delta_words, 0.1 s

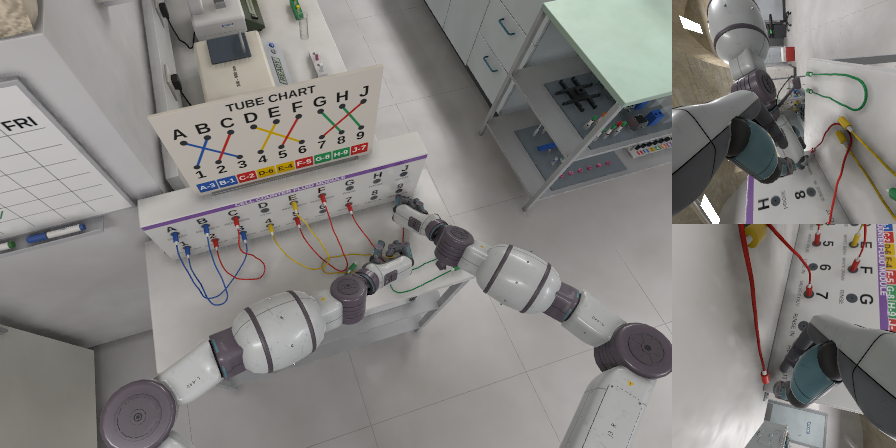R 232 1078 608, 18 50 85, -97 -5 23, 7, tips 22 39 153, 24 78 155, 9 54 93. L 146 990 421, 0 51 86, -100 6 -3, 8, tips 21 -38 153, 23 -78 155, 8 -54 93. Base. Camera 2002, 0 90 44, 100 0 0

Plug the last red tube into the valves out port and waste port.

R down 6 close 1t500500500i500500500m500500500 L right 0 open 1i500500500m500500500 B500500500
